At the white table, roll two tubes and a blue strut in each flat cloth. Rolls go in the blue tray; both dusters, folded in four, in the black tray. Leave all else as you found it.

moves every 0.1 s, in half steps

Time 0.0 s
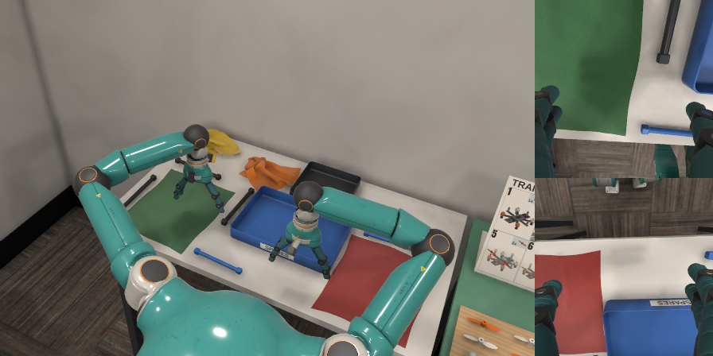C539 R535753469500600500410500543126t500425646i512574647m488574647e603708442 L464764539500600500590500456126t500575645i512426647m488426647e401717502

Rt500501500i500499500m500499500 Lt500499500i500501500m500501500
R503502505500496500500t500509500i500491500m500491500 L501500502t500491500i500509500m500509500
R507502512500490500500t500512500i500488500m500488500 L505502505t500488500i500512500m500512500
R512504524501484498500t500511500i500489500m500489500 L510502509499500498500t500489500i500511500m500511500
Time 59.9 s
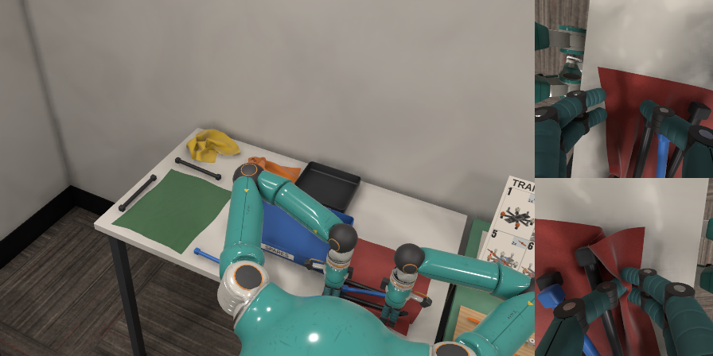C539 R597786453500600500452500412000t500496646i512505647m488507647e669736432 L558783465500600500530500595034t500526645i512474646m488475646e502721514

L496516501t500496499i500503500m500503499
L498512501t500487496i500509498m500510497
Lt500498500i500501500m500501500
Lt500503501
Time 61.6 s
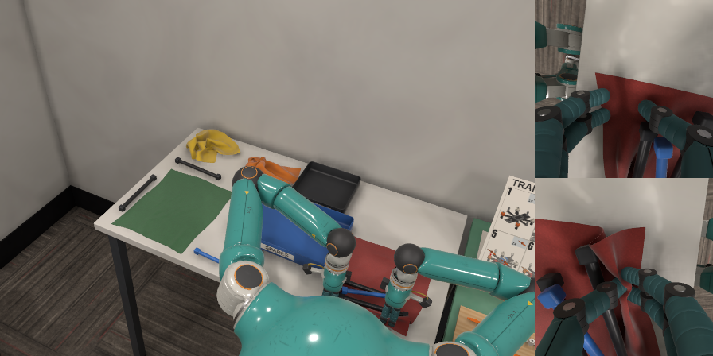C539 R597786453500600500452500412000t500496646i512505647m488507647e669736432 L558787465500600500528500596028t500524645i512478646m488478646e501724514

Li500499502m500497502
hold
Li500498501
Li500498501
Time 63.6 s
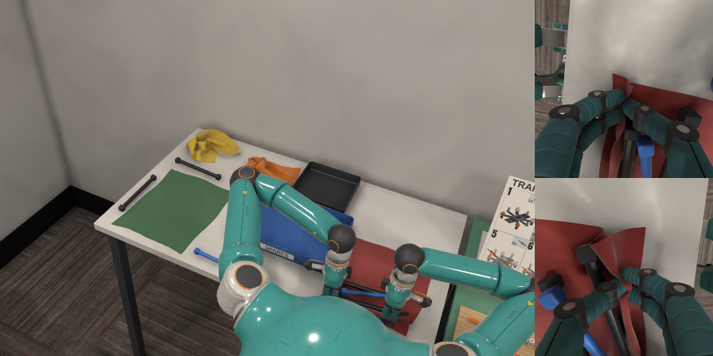C539 R597786453500600500452500412000t500496646i512505647m488507647e669736432 L559787468500600500528500596000t500507646i512493647m488493647e499724514

L500504500t500494500i500505500m500505500
Lt500499500i500505500m500505500
Li500501499m500507499
Lt500486493i500510495m500510495
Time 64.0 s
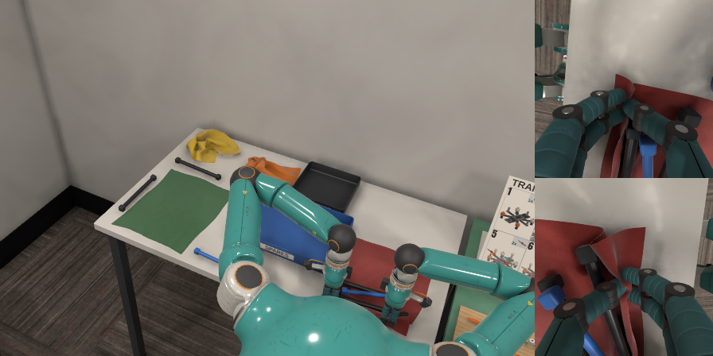C539 R597786453500600500452500412000t500496646i512505647m488507647e669736432 L559787468500600500528500596000t500507647i512494648m488495648e500724514

Lt500476487i500517491m500516491
Lt500470482i500522488m500521488
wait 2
Lt500473483
hold
R500502500 L500504500
R500498500 L500500500
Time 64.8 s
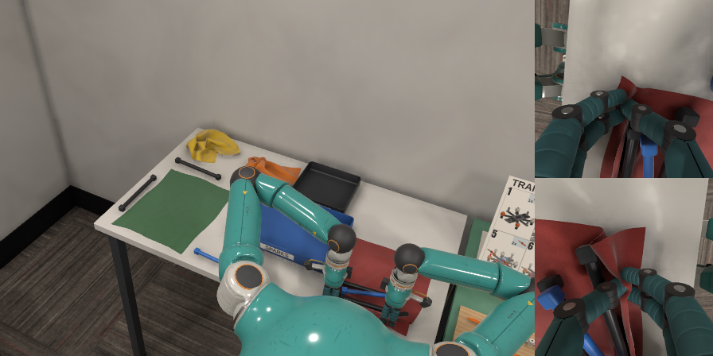C539 R597786453500600500452500412000t500496646i512505647m488507647e669736432 L559787468500600500528500596000t500505646i512494647m488495647e500724514

R501494502498500501500 L499494502498502501500
R501488504496500501500 L501488504496504501500
R503486505496500501500 L503482505496504501500
R503486505495500503500 L505482505496504501500
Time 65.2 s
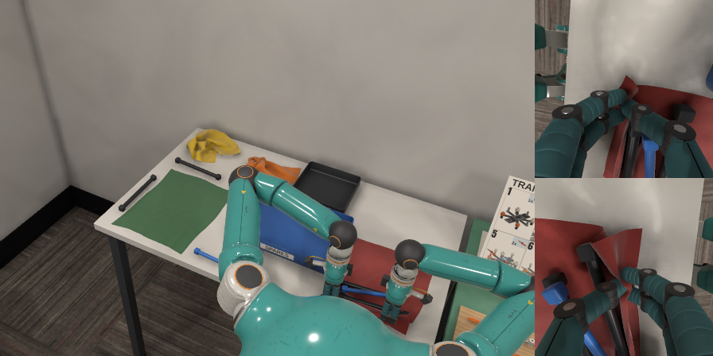C539 R597784453499600498452497412000t500496646i512505647m488507647e668735433 L559785469499600498530502595000t500505646i512495647m488495647e499723514

R505486505495500503500 L504484507495504503500
R504484509495500503500 L506484510495506503500
R504484509495498503500 L506484510493506502500
R506486510495498503500 L507486510493506502500
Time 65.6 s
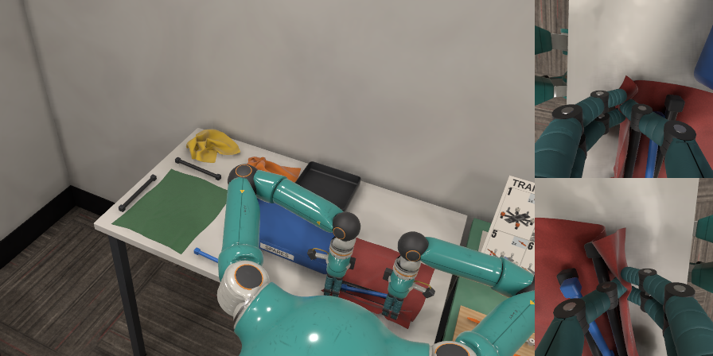C539 R598781455497600494452494412000t500496646i512505647m488507647e669734432 L560782470498600494533506594000t500505646i512495647m488495647e498722514

R506488510495498503500 L507488512493506502500
R505490512495498503500 L507490512495506503500
R505492512495500503500 L507490512495504503500
R507492512493500502500 L509490513493504502500
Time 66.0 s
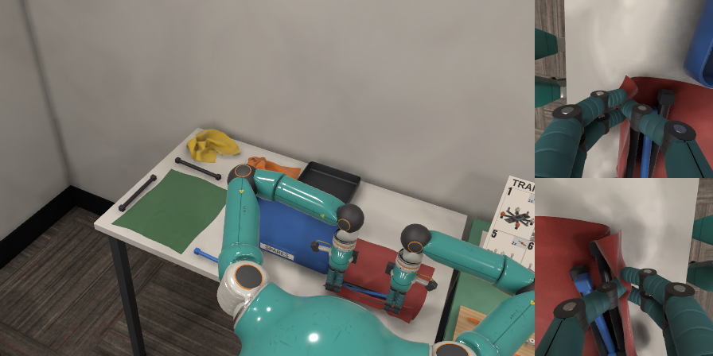C539 R599778457495599490454489412000t500496646i512505647m488507647e669734432 L562779473495599489537512592000t500505646i512495647m488495647e498722514

R507492512493498504500 L508492515493504502500
R506492514495498505500 L508494515493504502500
R506492514495500503500 L508492515495504503500
R506494514493500502500 L510492515495504503500
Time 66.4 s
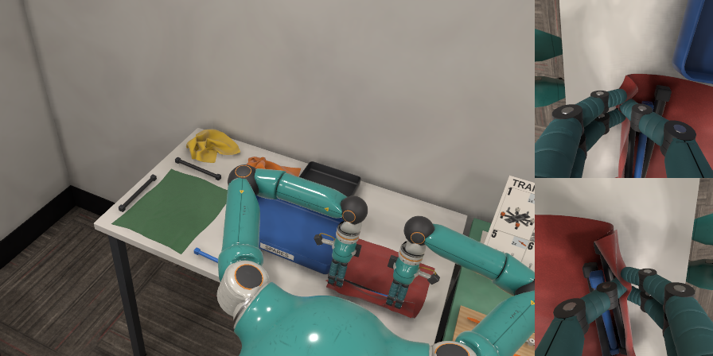C539 R601776460492599485455483412000t500496646i512505647m488507647e669734432 L563777476493599485539517590000t500505646i512495647m488495647e498723514

R506496514493498502500 L510494515493504502500
R507498512495498503500 L506498514
R504498507 L504498509498502501500
hold
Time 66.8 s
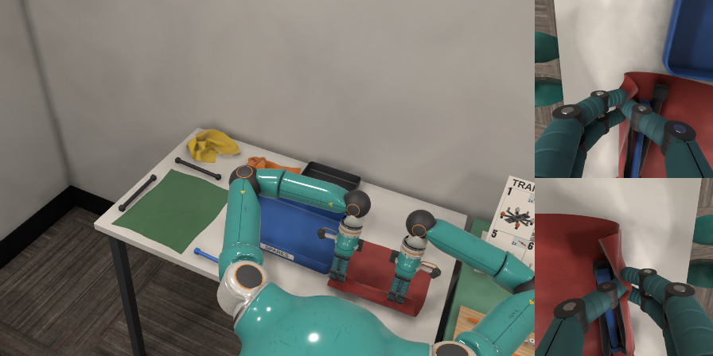C539 R602776462491598482456479413000t500496646i512505647m488507647e668734433 L565776479491598482541520589000t500505646i512495647m488495647e499723514

L502500501
hold
hold
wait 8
R500500500498500499500
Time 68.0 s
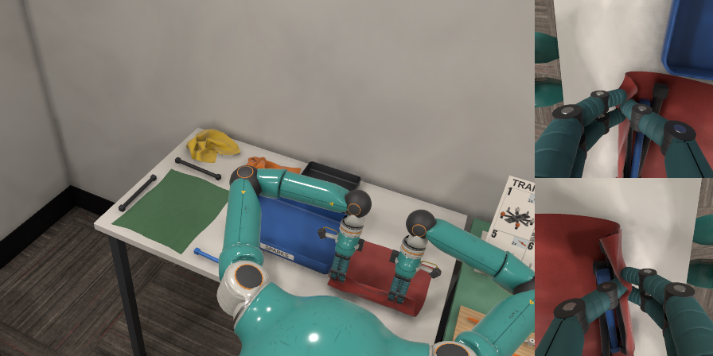C539 R602775462491598482456480413000t500496646i512505647m488507647e668734433 L565776479491598482541521589000t500505646i512495647m488495647e499723514

hold
R501500502498500501500 L501500502498500501500
R503500505495500503500 L503500505493500502500
R504500509492500506500e500496500 L504500507491500504500
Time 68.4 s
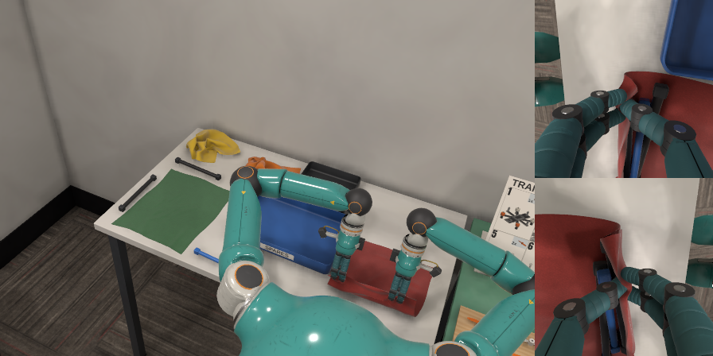C539 R602775463489597479456476413000t500496646i512505647m488507647e668734433 L566776479490597478541524588000t500505646i512495647m488495647e500724514

R505500512488500507500e497494503 L507500512488502505500
R507498512485500508500e494494507 L506502514484502506500
R507500512485500508500e494494507 L508502515483502508500
R506500514486500506500e493496509 L507500512483502508500
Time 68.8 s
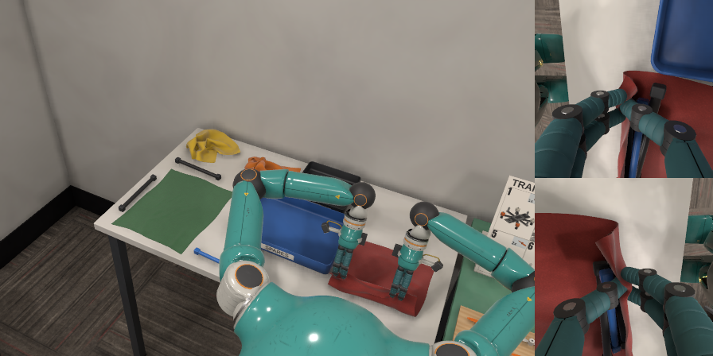C539 R603775465484594469458465417000t500496646i512505647m488507647e667733434 L567776482485594468541535584000t500505646i512495647m488495647e502726514

R507500512486500506500 L509500513486500506500
R505502512483500508500 L506502514486500506500
R505502512483500508500e491502510 L507502512483500508500
R506504510483500508500e491496510 L507506512483500508500
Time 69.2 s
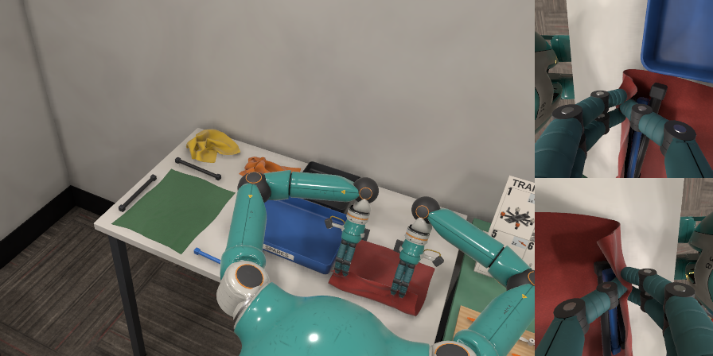C539 R604775468479588457460452422000t500496646i512505647m488507647e665734436 L568776485480588457538548579000t500505646i512495647m488495647e505729515

R506504510485500508500e491496510 L507506512486500506500
R506506510485500508500e491498510 L506506510485500508500
R506504510486500506500e488498513 L506506510485500508500
R504504509488500507500e490498512 L506508510486502506500e520506497
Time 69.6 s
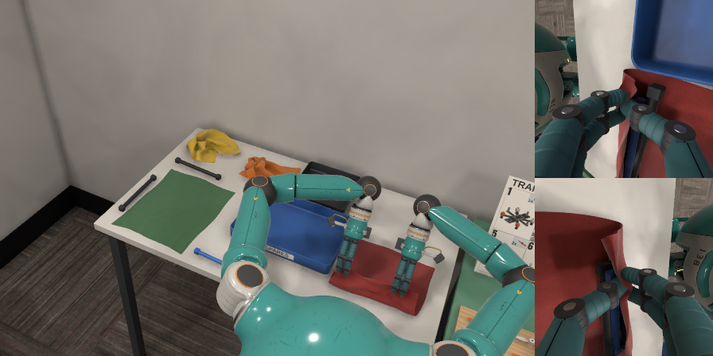C539 R605776470474581448463442428000t500496646i512505647m488507647e663733439 L570778487475581448535558573000t500505646i512495647m488495647e509732514

R502504507490500506500e491496508 L504504507488500505500e511498499
R503504503493500502500 L503502505
hold
R500500500
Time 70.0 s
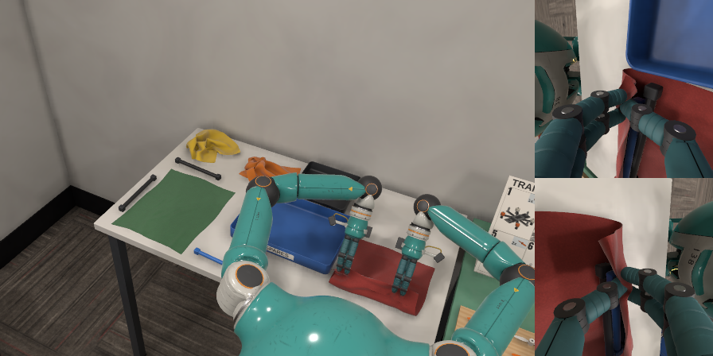C539 R606777470472579445464438430000t500496646i512505647m488507647e662733440 L570778487474579445534561571000t500505646i512495647m488495647e510732514

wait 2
Rt500524485i500482490m500480490 Lt500476485i500518490m500518490
Rt500509493i500494495m500492495 Lt500491493i500506495m500506495
Rt500491498i500508499m500506499 Lt500508498i500492499m500492499
Rt500485499i500513500m500511499 Lt500514500i500487500m500487500
Rt500484500i500514501m500513500 Lt500516501i500486501m500486501
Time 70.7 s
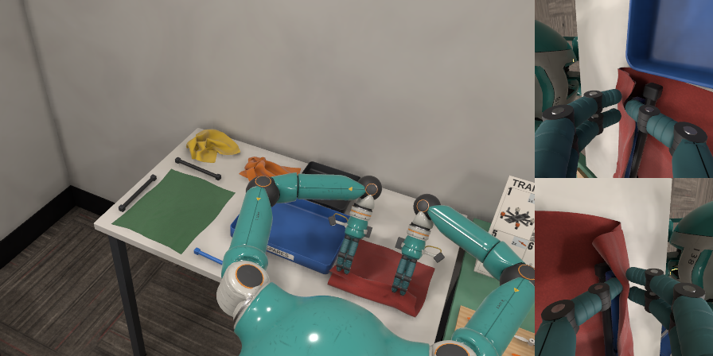C539 R606776470472579445464438430007t500489644i512513646m488513646e662733440 L570778488474579445534561571009t500514645i512487646m488487646e510732514

Rt500489501i500509501m500509501 Lt500510501i500491501m500491501
Rt500490503i500503501m500503501 Lt500503500i500497500m500497500
Rt500491503
Rt500491503 Li500501500
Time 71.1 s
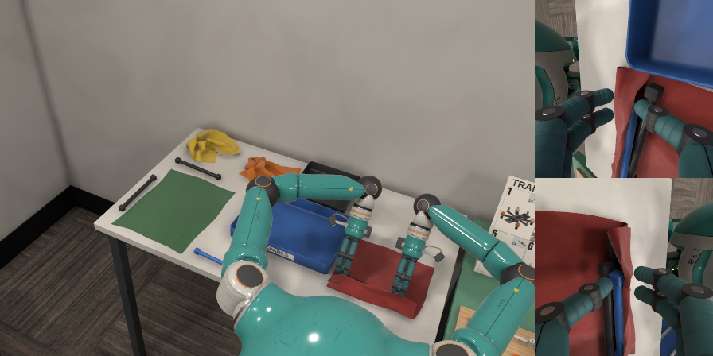C539 R606776470472579445464438430022t500480645i512519647m488518647e662733440 L570778488474579445534561571021t500520645i512481646m488482646e510732514

Rt500500501i500499500
Rt500503500
hold
hold
hold
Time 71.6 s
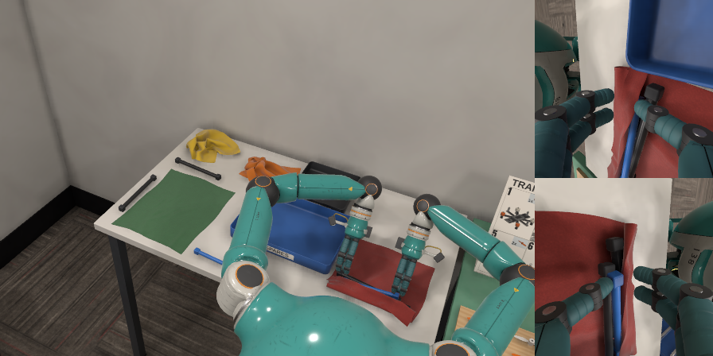C539 R606777470472579445464438430021t500480646i512518647m488518647e662733440 L570778488474579445534561571020t500520645i512482646m488482646e510732514

R503498505t500496500i500505500m500505500 L503496505t500504500i500495500m500495500
R505494512502500501500 L506492510
R509488519 L510490517502502501500e509480496
R510486522502500499500e492476506 L512488522502502499500t500502500e514470496
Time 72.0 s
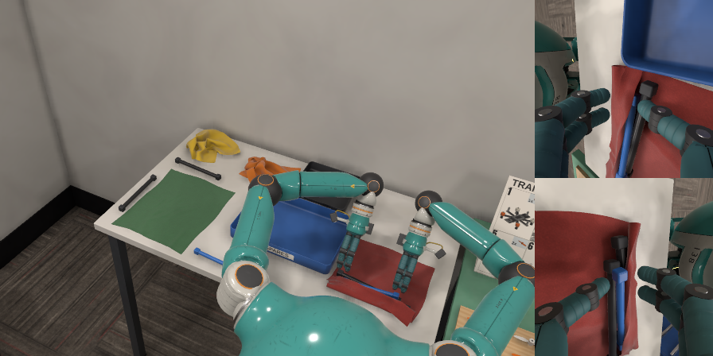C539 R607775473472579445464439429029t500476646i512522647m488523647e661732441 L572776490473579445535561571029t500523645i512478646m488477646e512730514

R512486524505500497500e490464507 L514486523e514476496
R512486524505500497500e492474506 L514486523505500497500e512486495
R512488524510502494500e495482503 L514486523512500495500e511484497
R512490524517502492500e501480498 L514486523517502492500e501480496
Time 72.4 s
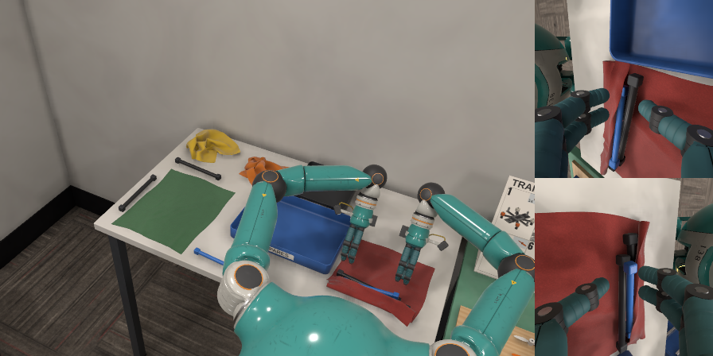C539 R610772479475583451462444426030t500476646i512523647m488523647e660727442 L575773495476583450537556575030t500524645i512477646m488477646e515726513

R512488524519502491500 L512488522519502491500e499478498
R510488522520502489500 L512490522519500491500
R510488522520502489500 L512490522519500491500
R512490524520502489500 L513490520520500489500
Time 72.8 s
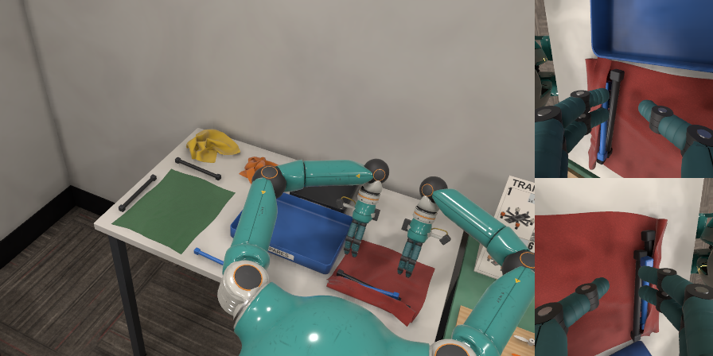C539 R612770484481591464457459420030t500476646i512523647m488523647e660722441 L578771501481591463541542581030t500524645i512477646m488477646e514721512

R512490524520502489500 L515490521522500490500
R510492524520500489500 L515490521521500491500
R510492522520500489500 L515490521519502491500
R510492522519502491500 L513492520519502491500
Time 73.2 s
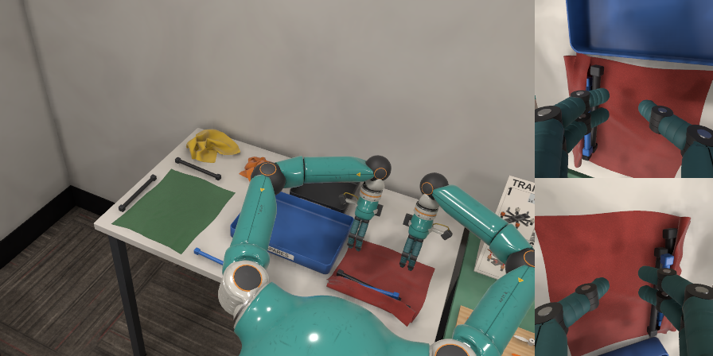C539 R615768489488597477454474415030t500476646i512523647m488523647e661719439 L581770505488597477544526586030t500524645i512477646m488477646e513718512

R510494517517502492500 L512494518517500492500
R507496512512502493500 L509496513512500493500
R504498507 L505498505
hold
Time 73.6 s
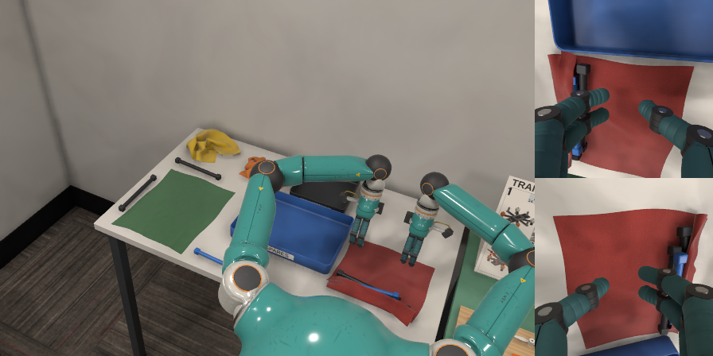C539 R616768492491598485452482414030t500476646i512523647m488523647e661718438 L583769508492598484545518587030t500524645i512477646m488477646e513716512

hold
hold
R494502486502498499500t500506500i500494500m500494500 L491502487502500499500t500496500i500504500m500504500
R487502467507498498500 L482502474507498498500
R479500448512498495500t500506500i500494500m500494500e526486466 L472500459510498494500t500496500i500504500m500504500
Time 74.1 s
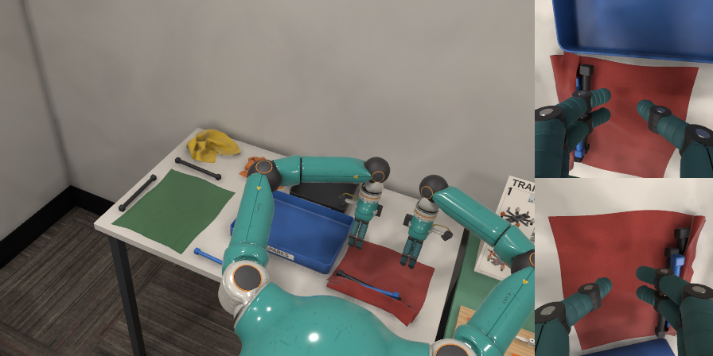C539 R615768489493599487453485413022t500480646i512519647m488519647e663718436 L581769505493599486545516588025t500521645i512480646m488479646e510716512

R476500437512496493500t500506500i500494500m500494500e524482465 L467500447512498493500t500496500i500504500m500504500
R474502430512496493500t500506500i500494500m500494500e522482465 L462504443514498494500t500496500i500504500m500504500
R476506431514496494500t500506500i500494500m500494500 L464506444512498493500t500496500i500504500m500504500
R476508431514498494500t500504499i500496499m500497499 L466506445512498493500t500496500i500504500m500504500
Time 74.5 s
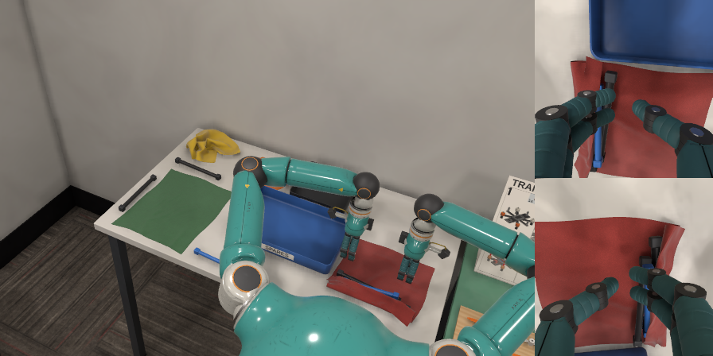C539 R610769476498600496454495411011t500486646i512514647m488514647e668714429 L574770495498600495544506590017t500518645i512483646m488483646e501713512

R477510433512498493500t500509496i500493497m500493497 L468506445512498495500t500496500i500504500m500504500
R477518435510498494500t500501500i500499500m500498500 L469516448514500496500t500496500i500504500m500504500e487486496
R478526438510500494500 L471524450514500494500t500499500i500500501m500501500e488488497
R484526448509500496500 L476526460510500494500t500494498i500504499m500505499
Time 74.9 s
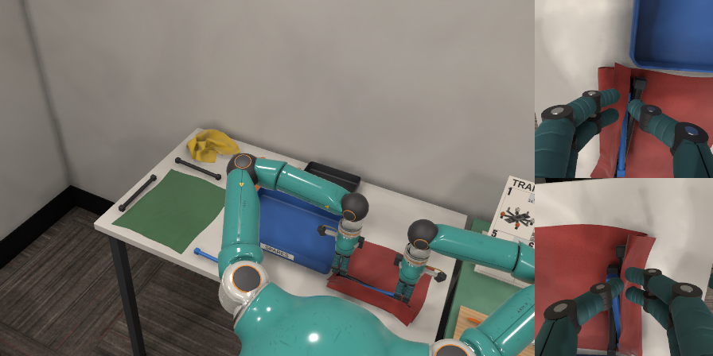C539 R605773461503600507455507411002t500491645i512510646m488509646e670713425 L567773483503600507543493590008t500513645i512488647m488488646e497711511

R490520464507500498500 L483520472507500498500t500498500i500502500m500502500
R495510482t500499500 L492512485502500499500t500496499i500504499m500504499
Lt500501501i500501500m500500501
Lt500497499i500503499m500503499
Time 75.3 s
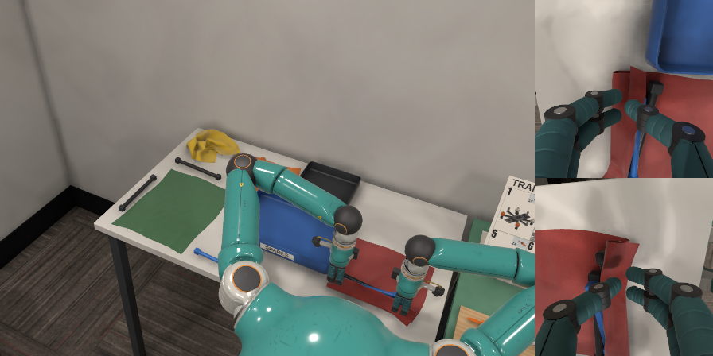C539 R603775456504599510455511411004t500489646i512510647m488510647e671714424 L564776479505599510543489589002t500509644i512490646m488491646e497711512

Lt500502501i500500501m500499501
Rt500496500i500504500m500504500 Lt500506501i500495501m500495501
R501502498496500501500t500491500i500509500m500509500 L499504502498500501500t500511501i500490501m500490501
R501506496493500502500 L498508501497500503500i500491500m500491500
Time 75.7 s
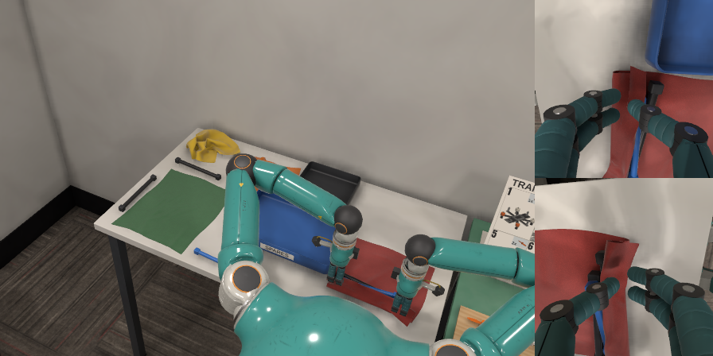C539 R603775455504600508455509411011t500485646i512513647m488513647e671714424 L564776479505600509543490590010t500515645i512487647m488487647e497711512

R502510494490500506500 L495512503495500505500
R502514492488500507500 L495514503491500504500
R503514490486500506500 L495516505491500504500
R503514490484500506500 L495518505490500506500
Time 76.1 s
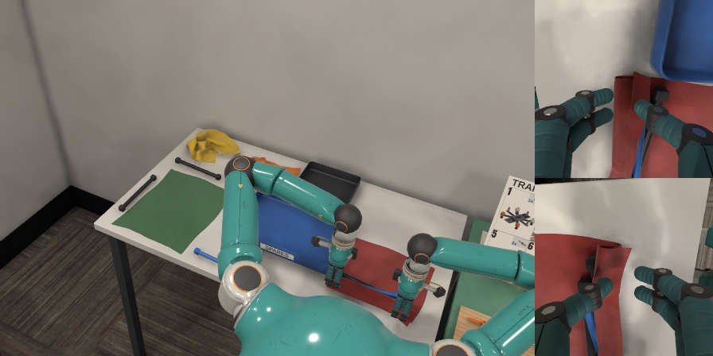C539 R604778454500600500455500411022t500480646i512519647m488519647e672716424 L563779480502600503544496590021t500520645i512481647m488481647e496714512

R504514493485500508500 L495518505490500506500
R505514491485500508500 L495516505491500504500
R502512492488500505500 L495514503493500504500
R502508494491500502500 L496510501495500503500
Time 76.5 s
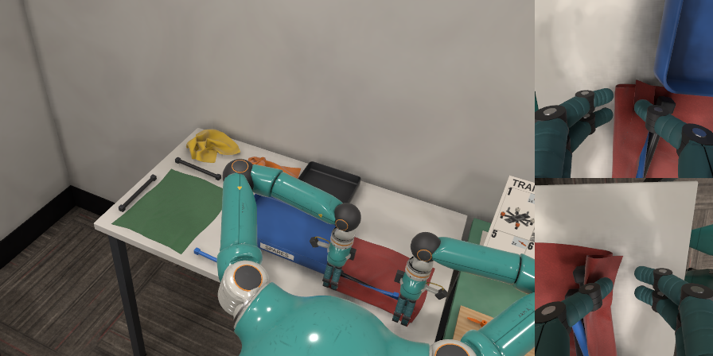C539 R604781452495599489455488411022t500480646i512519647m488519647e673719423 L562782480498600496543504590021t500520645i512481647m488481647e495717513

R501504498496500501500 L498504501498500501500
hold
L500500500
hold
L500502500
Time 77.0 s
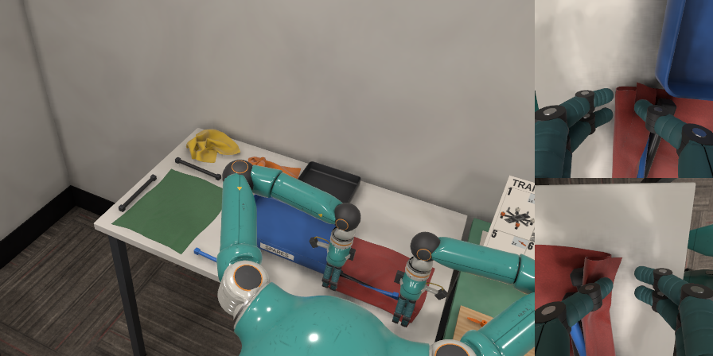C539 R604781451494599487455486412022t500480646i512519647m488519647e673720423 L562783480497600495543505590021t500520645i512481647m488481647e495718513

R500504500 L500504500
R500508500 L500508500
R501512498 L500510500
R500512500 L500510500
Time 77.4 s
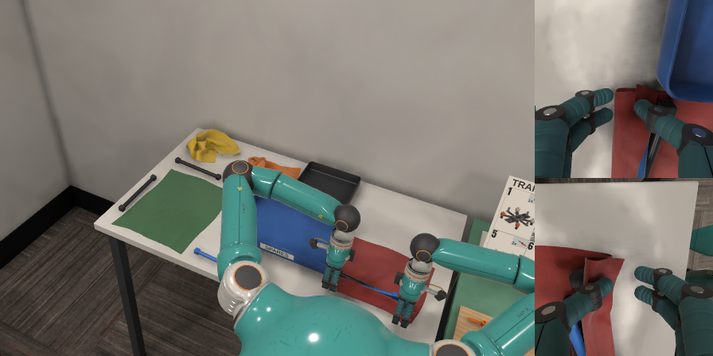C539 R604783451494599487455486412022t500480646i512519647m488519647e673721423 L562784480497600495543505590021t500520645i512481647m488481647e495718513

R500510500 L500508500
R500510500 L500508500
R500508500
R500504500
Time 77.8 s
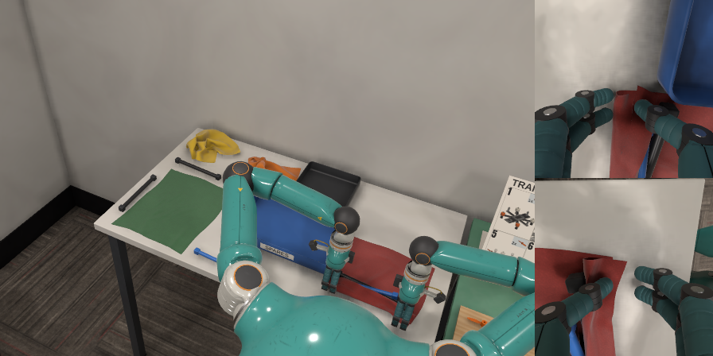C539 R604785451494599487455486412022t500480646i512519647m488519647e673722423 L562786480497600495543505590021t500520645i512481647m488481647e495719513

R500502500 L500502500
hold
R500502500 L500502500
R500504500 L501502498
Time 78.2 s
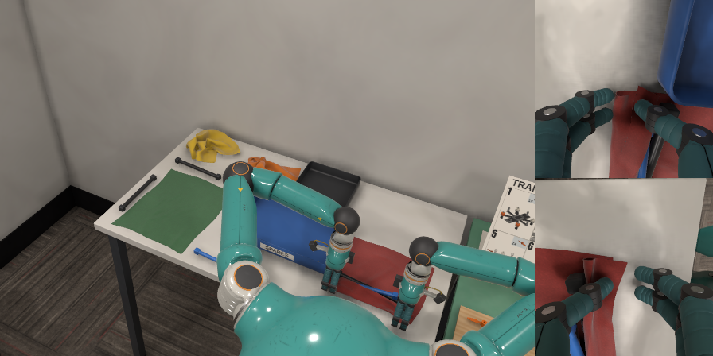C539 R604785451494599488455486412022t500480645i512519647m488519647e673722423 L562786480497600495543505590021t500520645i512481647m488481647e495719513

hold
L500502500
hold
L500502500
L500502500
Lt500501500
hold
Rt500498501
Lt500501501
R499502498
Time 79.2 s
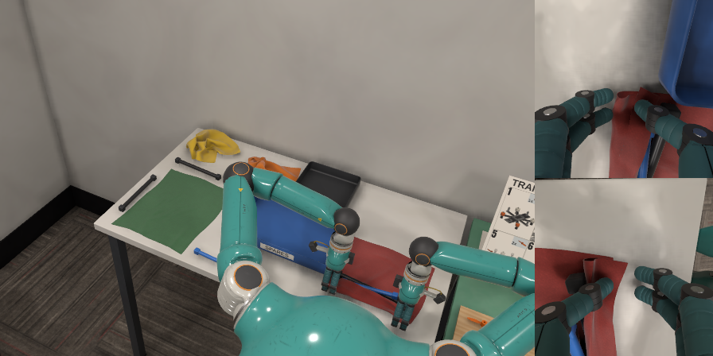C539 R604785451494599488455487412022t500480645i512519647m488519647e673722423 L562787480498600495543505590022t500520645i512481647m488481647e495720514

R497502495 L497502495
R498502493 L494502490
R496502493t500499500 L494502486
R496502493 L494502486
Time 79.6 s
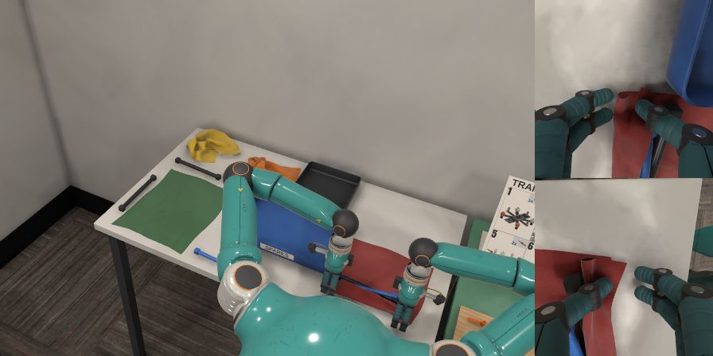C539 R604785450494599488455487412023t500479646i512519647m488519647e673722423 L561787478498600496543505590022t500521646i512481647m488481647e495720514

R496500491 L494500486
R496500491 L492500485
R496502493 L492502483
R496502493 L494502486
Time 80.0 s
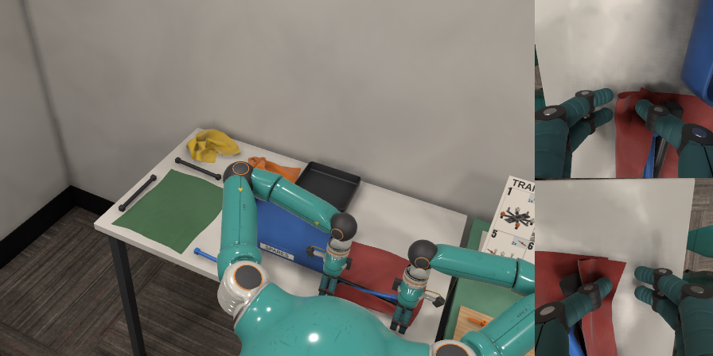C539 R603785448494599488455486412023t500479646i512519647m488519647e673722423 L559787475498600496543505590022t500521646i512481647m488481647e495719513

R496502491 L494500486
R496500491t500501500 L494500486t500499499
R496500493 L494502486
R496502493 L493502488
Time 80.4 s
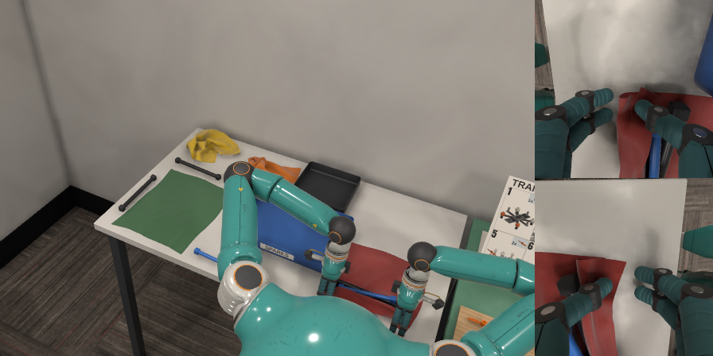C539 R602785447494599488455486412022t500480646i512519647m488519647e673722423 L558787472498600495543505590022t500520645i512481647m488481647e495719513

L496500493
hold
hold
hold
L503486497
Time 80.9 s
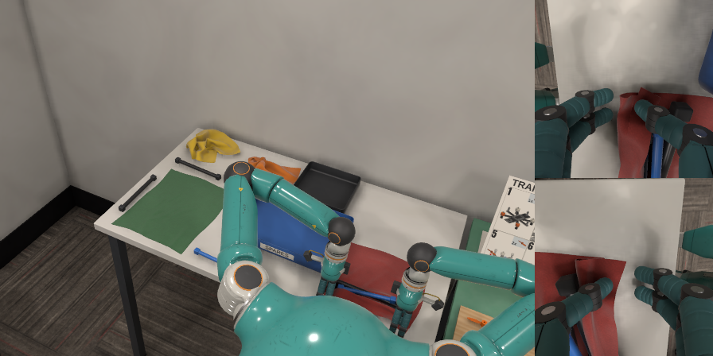C539 R602785446494599488455486412022t500480646i512519647m488519647e673722423 L557787471497600495543505590022t500520645i512481647m488481647e496719513

L508472494
L513472491498502501500
L518482487
L526490480496500501500
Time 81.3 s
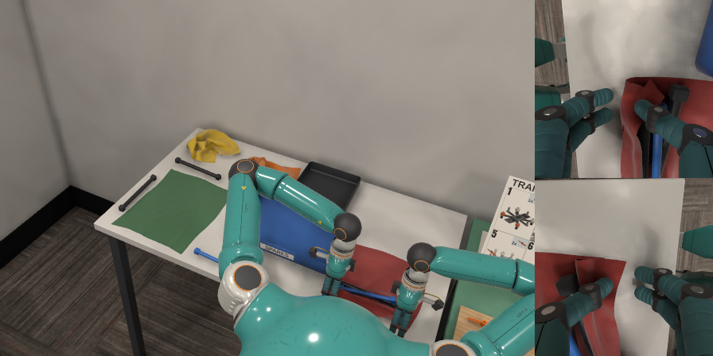C539 R602785446494599487455486412022t500480646i512519647m488519647e673722423 L561781469497600494544507589022t500520645i512481647m488481647e499717513

L529494477496500501500
L521496485498500501500
hold
L500500500
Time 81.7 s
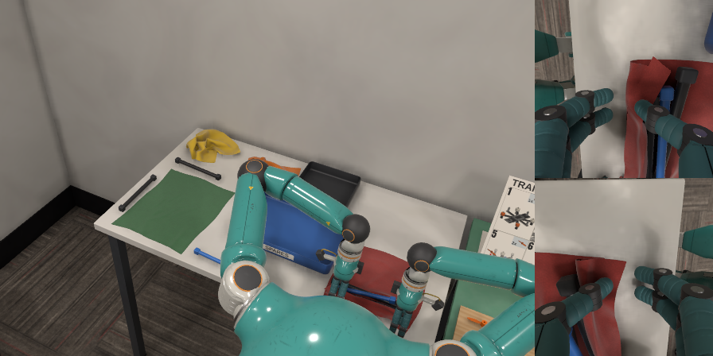C539 R602785446494599487455486412022t500480645i512519647m488519647e673722423 L564781466496600492544509589022t500520645i512481647m488481647e505717513

hold
hold
hold
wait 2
R499502496498500501500
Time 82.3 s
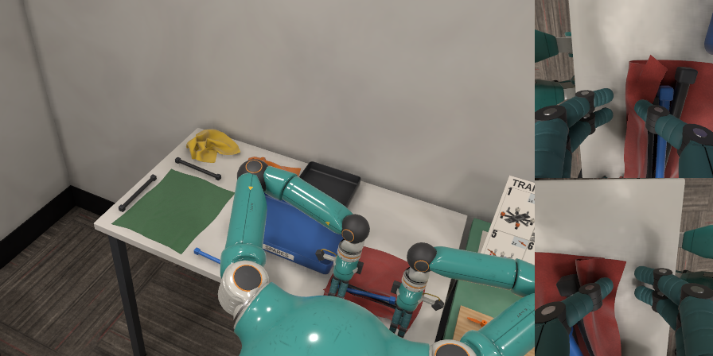C539 R602785446494599487455486412022t500480645i512519647m488519647e673722423 L564781466496600492544509589022t500520645i512481647m488481647e504717513

R496502493497500503500
R494500490495500503500
R495500488495500503500
R493500488495502503500
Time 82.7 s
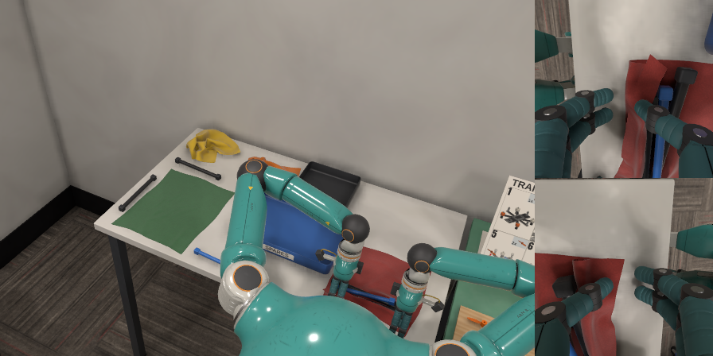C539 R601785444492598484456483412022t500480645i512519647m488519647e674722423 L564781466496600492544509589022t500520645i512481647m488481647e504717513

R493500488495502503500
R493500488495500503500
R495500488495500503500
R495500488495500503500
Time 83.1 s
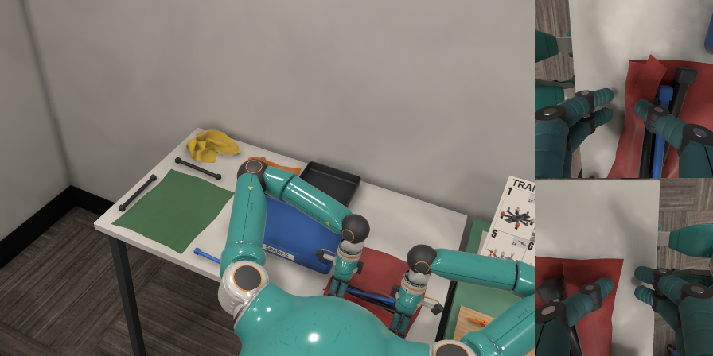C539 R600785441490598481455479413022t500480645i512519647m488519647e674723423 L564781466496600492544509589022t500520645i512481647m488481647e504717513

R495500488495500503500
R495500488495500503500
R493500488495500503500
R493500488495500503500
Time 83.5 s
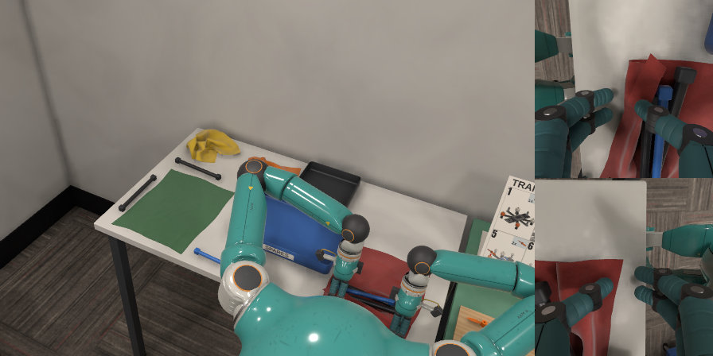C539 R598785439489597478456475414022t500480645i512519647m488519647e674723423 L564781466496600492544509589022t500520645i512481647m488481647e504717513

R494500490495500503500
R496500493495500503500
hold
hold
R500498500
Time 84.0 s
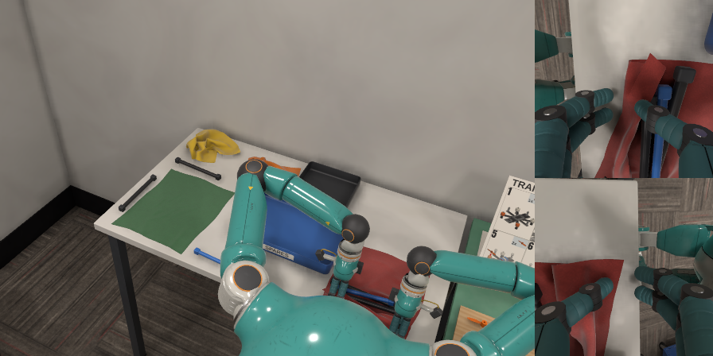C539 R597785437487596475456472414022t500480645i512519647m488519647e674724423 L564781466496600492544509589022t500520645i512481647m488481647e504717513

R502482501505500497500t500499500 L503500497
R503464505510500494500 L505500491
R507452519512500493500 L506500485498498499500
R513452535514500494500t500501500 L509500484
